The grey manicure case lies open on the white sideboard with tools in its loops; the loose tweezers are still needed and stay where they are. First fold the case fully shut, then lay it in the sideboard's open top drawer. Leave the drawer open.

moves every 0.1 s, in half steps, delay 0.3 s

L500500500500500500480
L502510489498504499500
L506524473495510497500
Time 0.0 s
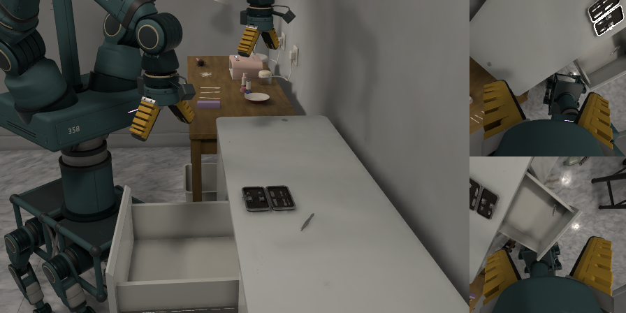C525 R466595486500600500437500423087e399508520 L517578586500600500437500423087e463495642

L512542453491516496500
L516556436487522494500
L516564429486524493500
L516568422484526494500
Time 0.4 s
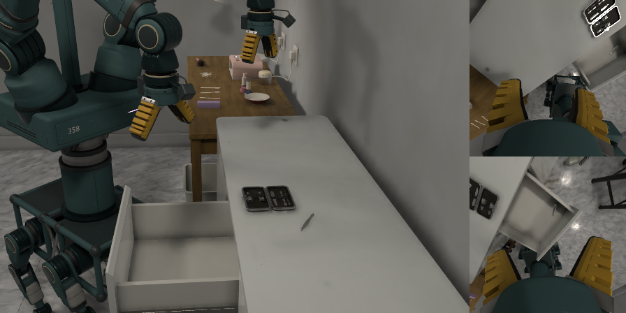C525 R466595486500600500437500423087e399508520 L518581582501600497433499426068e465496640

L518568423484526494500
L519570421484528492500
L517566425484528492500
L516568422484528492500
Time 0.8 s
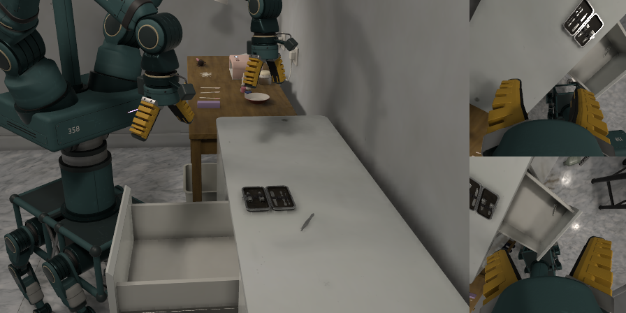C525 R466595486500600500437500423087e399508520 L522595566504599486420495440068e474502631

L518568423484526492500
L517570425483526493500
L516576426483526493500
L514578432484524492500
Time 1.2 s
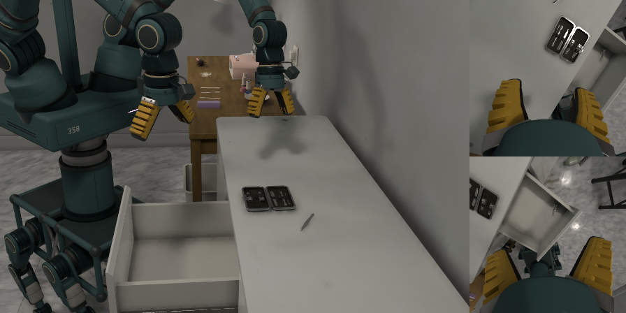C525 R466595486500600500437500423087e399508520 L526610550505597475409494459068e484514622

L510578439486524493500
L507576447487522494500
L505568457489516495500
L503548471492510497500
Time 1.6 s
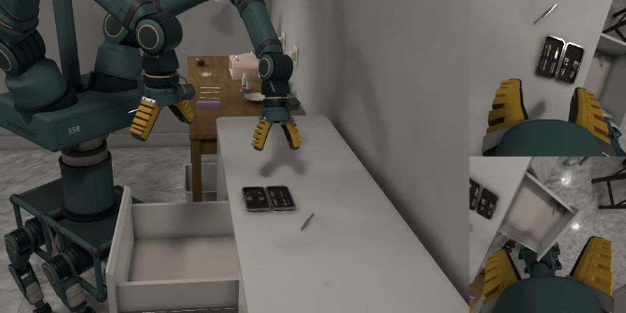C525 R466595486500600500437500423087e399508520 L529627534503593463403495477068e493530613

L501528484495506497500
L501512496
hold
L500502500
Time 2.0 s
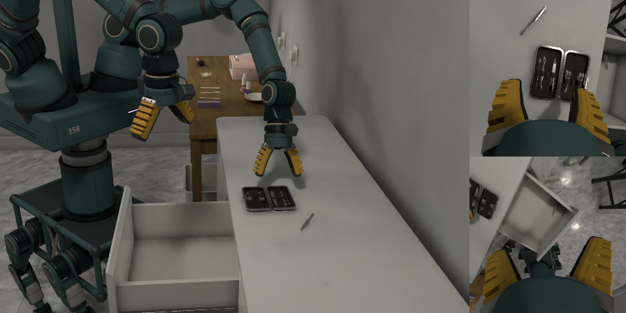C525 R466595486500600500437500423087e399508520 L530640526501590457401496489068e498545608

hold
hold
L499500497
L502504482
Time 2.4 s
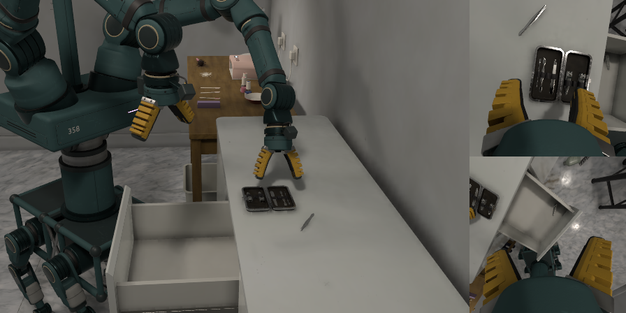C525 R466595486500600500437500423087e399508520 L530641525502590456401497489068e498547608

L505510465497500501500
L505516446
L506518437497498501500
L506516441496498499500
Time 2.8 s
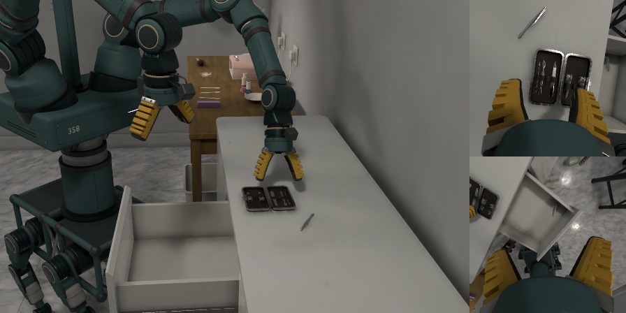C525 R466595486500600500437500423087e399508520 L530641523502590456401497489068e498548607

L506516456
L503518471
L501522484
L502526494
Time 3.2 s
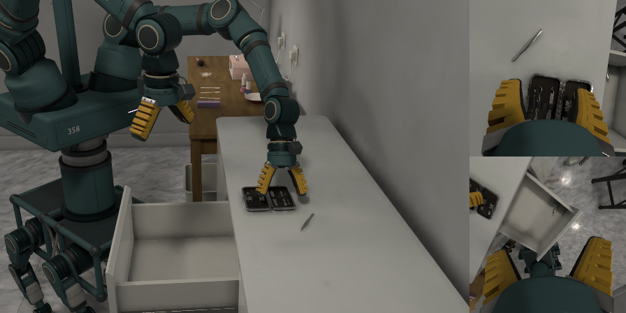C525 R466595486500600500437500423087e399508520 L531645510502589454401496488068e497557598

L501524498498500499500
L500514500
L500510500500500500485
hold
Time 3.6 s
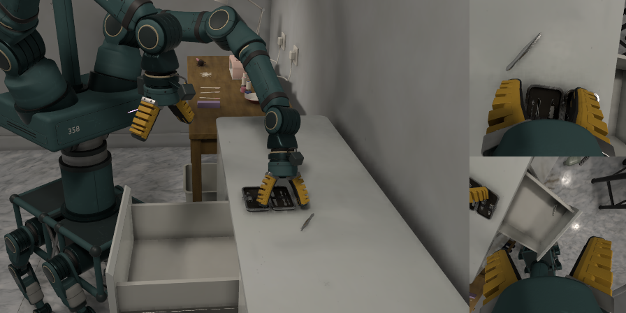C525 R466595486500600500437500423087e399508520 L532650507502588453401496488068e495564594

hold
hold
L497512501
hold
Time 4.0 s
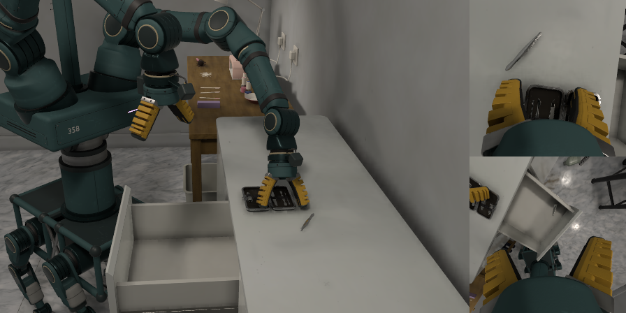C525 R465595486500600500437500423087e399508520 L532650507503588453401497488066e495564594

hold
hold
L496506499503500492500
L493500500504500483492
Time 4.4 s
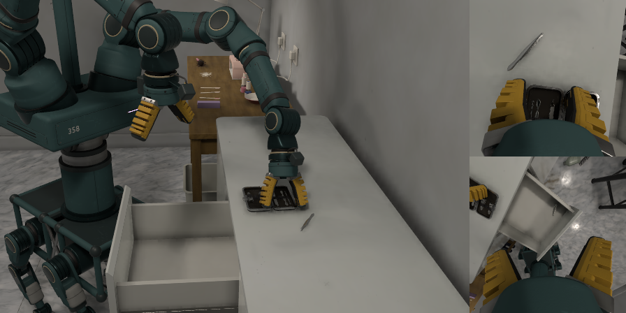C525 R465595486500600500437500423087e399508520 L532650507503588453401497488060e496564594

L491496499505500472500
L489496498505502467500
L489496498506502463500
L487498498506500463490
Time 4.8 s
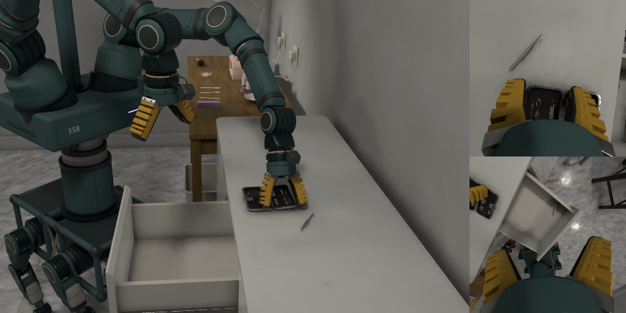C525 R466595486500600500437500423087e399508520 L532649507510588454401505488060e494561593

L486498500507500464500
L484500499507500464500
L486500500508498462500
L484498499508498462490
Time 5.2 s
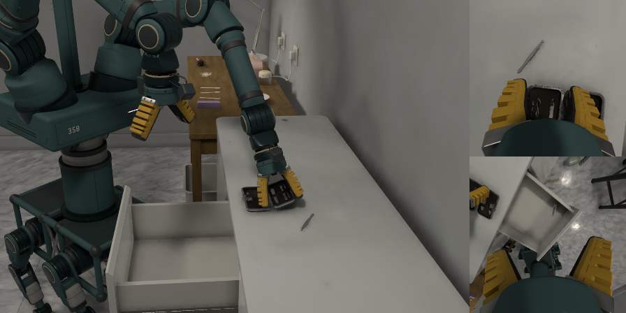C525 R466595486500600500437500423087e399508520 L530646507533583456406531489058e483548581

L484498499506500463500
L484500499506500463500
L484502499506500463500
L484502499506500463500
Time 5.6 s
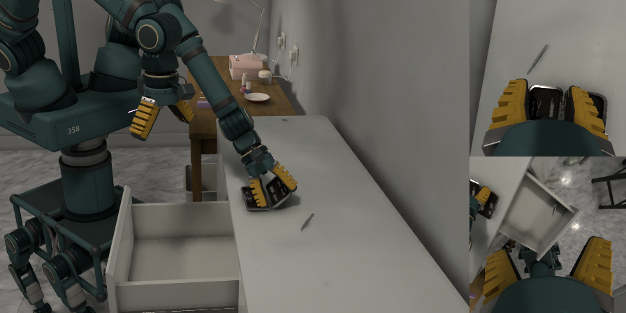C525 R465595486500600500437500423087e399508520 L528643507555573459418556490054e455547561

L483504500506498466494
L483506500505498465500
L483508500505500465500
L484508499505500467500
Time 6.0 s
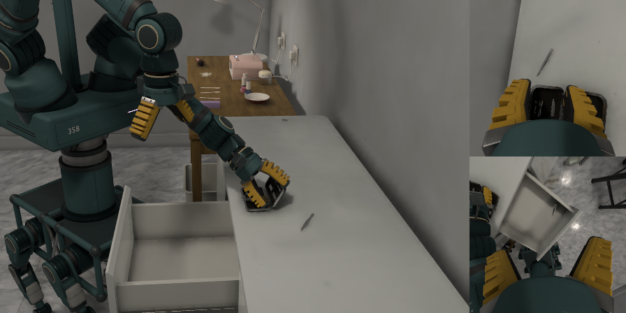C525 R466595486500600500437500423087e399508520 L525641506573556461436577493048e427563549

L489510498503500473500e452594518
L494512498502500482500e478552512
L498512499502500487500e494522506
L500512500e498512503
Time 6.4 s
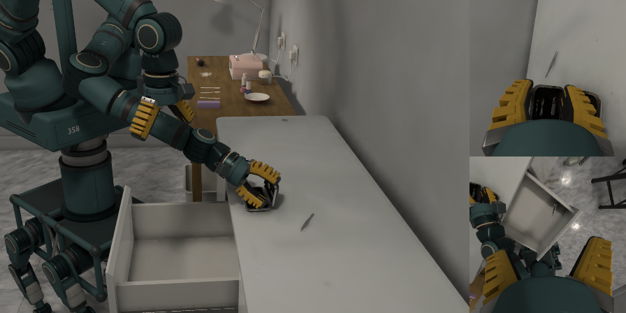C525 R465595486500600500437500423087e399508520 L522640506585538462458590495044e408586549

Le501510503
L503512499500498500500
hold
hold
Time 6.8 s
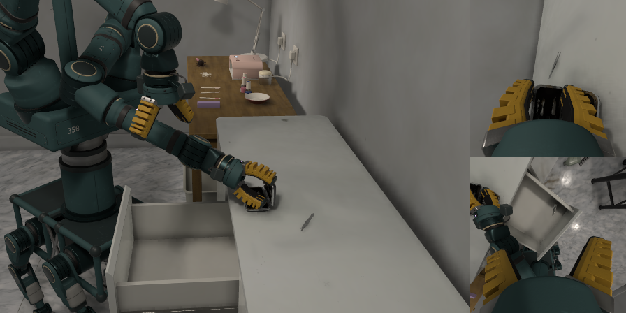C525 R465595486500600500437500423087e399508520 L521640506587531462465594496043e405592551

hold
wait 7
L493502500499498516500e519434486
L484494499496498531500
L484484499494500537500
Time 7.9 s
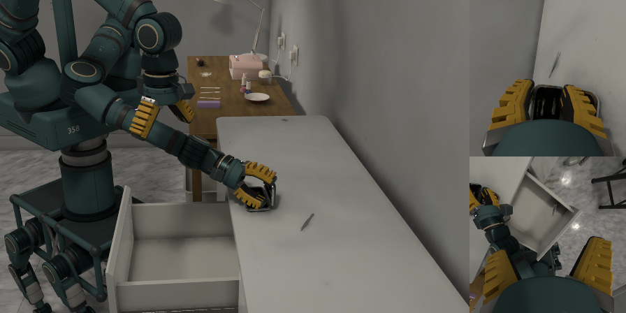C525 R465595486500600500437500423087e399508520 L521640506587531463465594496043e405592551

L494480501495500540500
L512486501495500540500
L525496502495502540500
L521504502495502540500
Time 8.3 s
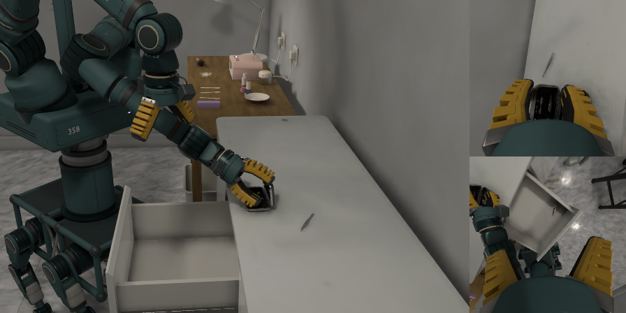C525 R466595486500600500437500423087e399508520 L518639506581546462449586494044e412570548

L507506500495500540500
L483500500495500540500
L463490501496500541500
L455488506496502541500
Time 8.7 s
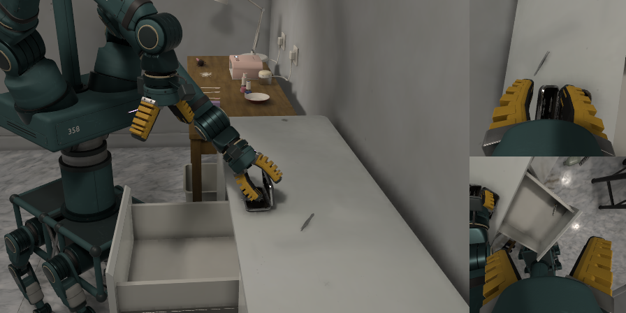C525 R466595486500600500437500423087e399508520 L521638506564566460426567491044e437546554

L456490509495502540500
L459498511495500540500
L458504513495500540500
L462512513495500540500
